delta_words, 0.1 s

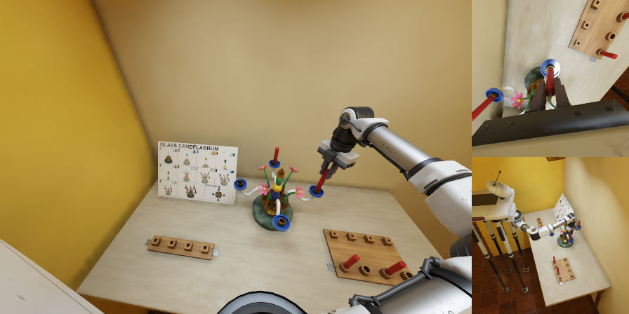R 341 416 431, -3 100 0, 41 2 -91, 17. Base. Camera 1484, 0 62 79, 100 0 0

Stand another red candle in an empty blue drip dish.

R down 6 close 17
